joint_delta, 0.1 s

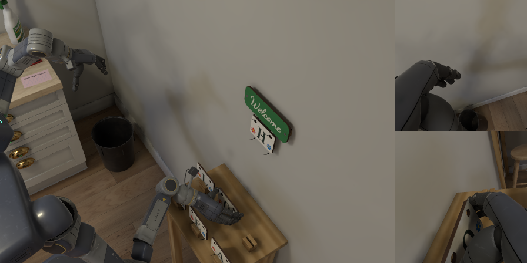R joints 47 36 -71 85 -28 -82 148, 606 -358 80, 82 -16 -54, -20 -98 -1, 96, tips 15 -13 121, 21 111 121, 4 109 122, -12 109 121, -28 105 102. L joints 38 105 -43 98 78 -115 54, 454 158 425, 0 0 -100, -100 0 0, 96, tips 15 12 123, 21 -106 124, 4 -106 125, -13 -107 122, -28 -104 102. Torso joints 518. Base. Camera -23 -852 1428, 44 46 -77, 72 -70 0

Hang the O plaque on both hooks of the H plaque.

R504497498505499500497498t499510502i500491503m500500500r500497501l500500500 B500500500
